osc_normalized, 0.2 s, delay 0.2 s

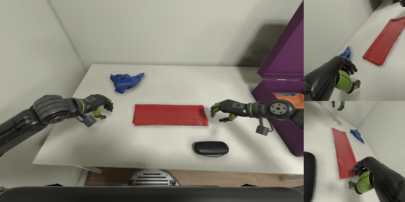R 384 -329 84, 10 10 -99, 63 76 14, 26, tips 15 27 124, 21 67 126, 4 68 125, -13 68 121, -28 69 109. L 376 207 139, 8 -5 -100, -90 42 -10, 26, tips 15 -26 124, 21 -67 125, 4 -67 125, -12 -68 122, -27 -70 109. Base. Head 0 52. Camera 96 -1 586, 62 0 -79, 0 -100 0

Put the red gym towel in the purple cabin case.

[0.000, 0.000, 0.000, 0.000, 0.000, 0.000, 0.47, 0.000, 0.000, 0.000, 0.000, 0.000, 0.000, 0.000, 0.000, 0.000, 0.000, 0.000, 0.000, 0.000, 0.000, 0.000, 0.000, 0.000, 0.000, 0.000, 0.000, 0.000, 0.46, 0.000, 0.000, 0.000, 0.000, 0.000, 0.000, 0.000, 0.000, 0.000, 0.000, 0.000, 0.000, 0.000, 0.000, 0.000, 0.000, 0.000, 0.000, 0.000, 0.000]
